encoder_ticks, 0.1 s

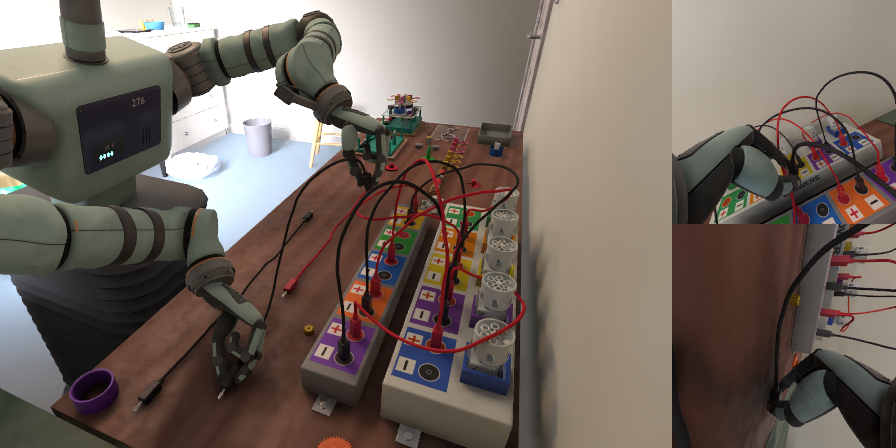R joints 96 61 -102 122 67 -121 109, 541 -272 15, 14 -74 -65, 99 17 2, 3, tips 13 28 103, 14 50 104, 6 37 53. L joints 114 49 -83 101 69 -68 124, 638 -18 197, 23 -41 -88, -97 -9 -21, 2, tips 13 -28 104, 13 -48 105, 6 -38 53. Torso joints 128. Base. Camera 798 -531 437, -33 79 -51, 93 38 -1
3139,2743,888,3432,2815,675,3291,3,13,28,103,14,50,104,6,37,53,3342,2602,1100,3194,2833,1270,3459,2,13,-28,104,13,-48,105,6,-38,53,128,0,0,2048

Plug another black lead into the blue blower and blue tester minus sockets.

3139,2743,888,3432,2815,676,3291,0,13,32,102,14,45,103,6,38,53,3342,2602,1100,3194,2833,1270,3459,1,13,-37,102,15,-39,102,6,-38,53,128,0,0,2048
